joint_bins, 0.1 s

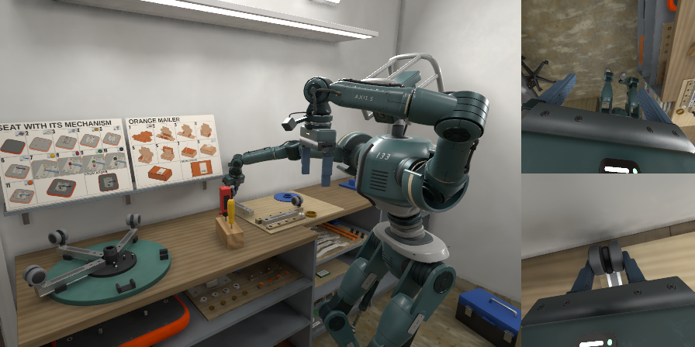R joints 81 63 -101 38 85 -60 49, 490 -712 867, 13 -35 -93, -93 -38 1, 47. L joints 144 38 -120 91 130 -97 44, 431 213 1202, 0 0 -100, 0 -100 0, 110. Torso joints 385. Base. Camera 771 931 1408, -26 -93 -25, -96 26 1

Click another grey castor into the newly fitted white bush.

127 127 128 126 129 129 127 87 128 128 128 128 128 128 128 255 128 128 128 128
